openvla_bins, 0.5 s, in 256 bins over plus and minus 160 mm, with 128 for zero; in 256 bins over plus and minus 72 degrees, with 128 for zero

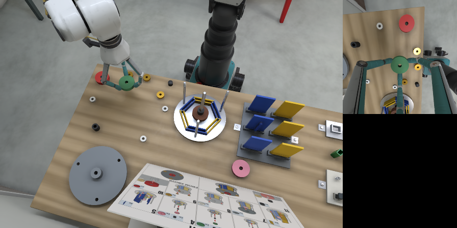R -151 -108 782, 3 42 91, 76 -60 25, 47, tips 0 -30 199, 26 15 199, -25 15 199. Camera 738, -3 -41 -91

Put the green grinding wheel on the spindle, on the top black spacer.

213 126 35 130 135 143 46 128 128 128 129 127 128 128 128 128
